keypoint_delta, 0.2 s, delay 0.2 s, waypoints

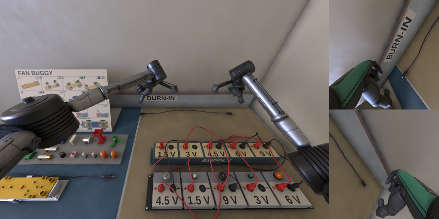R 377 353 501, 54 84 -11, 4 11 99, 29, tips 16 16 109, 16 75 108, 6 43 74, -10 41 66, -21 39 59. L -124 353 500, -55 83 -10, 1 -11 -99, 29, tips 16 -17 108, 16 -78 111, 6 -44 75, -10 -40 66, -21 -39 59. Base. Head 0 31. Camera 472, 0 65 76, 100 0 0

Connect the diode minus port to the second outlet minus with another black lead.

R516504514480511504482510481t501509498i501495500m500500500l500500500 L484504513518511507517509482t501491498i501509497m500500499r499500500l500500500 B500500500
